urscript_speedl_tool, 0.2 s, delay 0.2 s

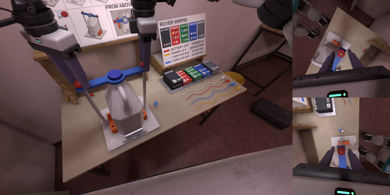R -7 268 390, 0 100 0, 23 0 -97, 55. L -233 268 278, 0 100 0, -91 0 42, 53. Base. Head -11 52. Camera 614, 0 78 62, 100 0 0

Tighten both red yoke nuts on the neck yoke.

speedl(in_tool([0.000, 0.001, -0.027, 0.00, 0.00, 0.00]), a=5) # right
rq_move(145) # right
speedl(in_tool([0.001, 0.000, -0.028, 0.00, 0.00, 0.00]), a=5) # left
rq_move(145) # left
set_base([0.000, 0.000, 0.00])
set_head([0.00, 0.00])
